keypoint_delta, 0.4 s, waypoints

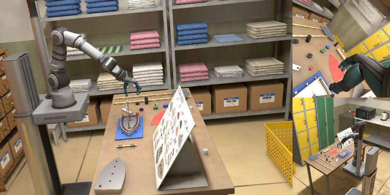R -128 560 1520, 1 100 0, 97 0 26, 47, tips 13 6 105, 18 66 106, 3 66 106. Base. Camera 728, -3 36 93, 100 9 0

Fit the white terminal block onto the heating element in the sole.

R463559596515499484485500516t500507500i500497499m500497499 B500500500
